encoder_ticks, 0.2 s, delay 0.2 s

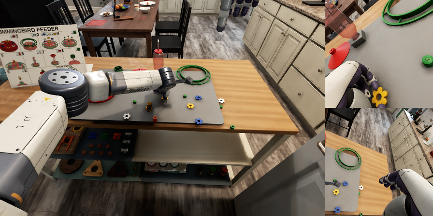R joints 139 29 -97 96 96 -102 86, 499 -120 444, 0 0 -100, 91 -42 0, 96, tips 15 -12 123, 21 106 124, 4 106 125, -13 107 122, -28 104 102. L joints 85 8 -105 63 56 -64 79, 699 18 11, -3 1 -100, -98 -17 2, 17, tips 17 -22 107, 18 -63 108, 6 -45 65, -10 -42 58, -22 -41 52. Torso joints 649. Base. Head 2 46. Camera 130 3 541, 69 3 -72, 4 -100 0
3624,2380,945,3140,3143,886,3021,96,15,-12,123,21,106,124,4,106,125,-13,107,122,-28,104,102,3017,2142,857,2769,2685,1324,2944,17,17,-22,107,18,-63,108,6,-45,65,-10,-42,58,-22,-41,52,649,0,0,2048,2075,2573

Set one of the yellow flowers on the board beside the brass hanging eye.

3624,2380,945,3140,3142,886,3021,96,15,-12,123,21,106,124,4,106,125,-13,107,122,-28,104,102,3016,2142,856,2769,2684,1325,2945,29,16,-17,107,16,-78,107,6,-44,71,-10,-41,62,-21,-40,56,649,0,0,2048,2075,2573
